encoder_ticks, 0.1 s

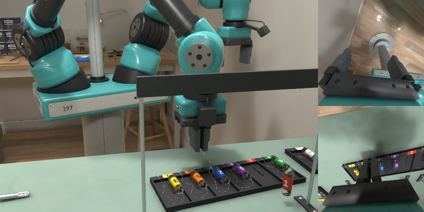R joints -23 58 93 -28 41 -118, 652 10 62, 0 0 -100, 26 96 0, 6. L joints -2 15 139 -39 33 37, 420 299 182, 0 0 -100, 0 -100 0, 94. Camera 1114 -333 329, -84 45 -31, 47 88 -1
1782,2706,3108,1726,2514,707,6,2028,2219,3633,1599,2419,2465,94

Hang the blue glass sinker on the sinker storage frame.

1766,2684,3086,1746,2555,807,7,2028,2219,3633,1599,2419,2464,94
